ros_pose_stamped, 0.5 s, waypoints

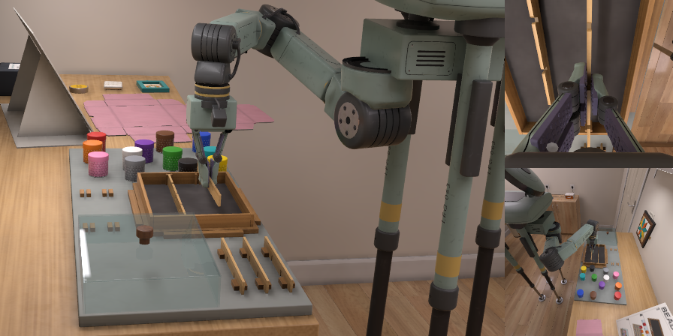R 534 -4 84, 0 4 -100, -100 0 0, 3. Base. Camera 816 1448 576, -23 -92 -30, -97 22 6
pose: {position: {x: 0.5341, y: -0.0038, z: 0.0839}, orientation: {x: -0.705, y: 0.709, z: 0.013, w: 0.015}}
gripper: {position: 0.0034}
base: {forward: 0.0000, left: 0.0000, turn_left: 0.000}

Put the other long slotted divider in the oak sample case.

pose: {position: {x: 0.5344, y: -0.0062, z: 0.0736}, orientation: {x: -0.705, y: 0.709, z: 0.012, w: 0.015}}
gripper: {position: 0.0000}
base: {forward: 0.0001, left: 0.0000, turn_left: 0.000}
